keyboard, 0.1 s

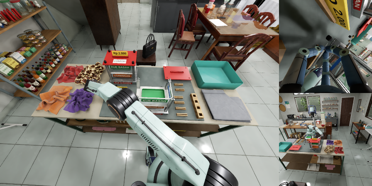R -133 651 403, 72 68 14, 68 -73 6, 3, tips 0 -12 146, 7 4 145, -7 5 145. Base. Camera 1507, 0 84 55, 100 0 0

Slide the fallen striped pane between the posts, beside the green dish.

> a1 f1 z4 thumb 0 -2 0 index 2 2 0 middle -2 2 0
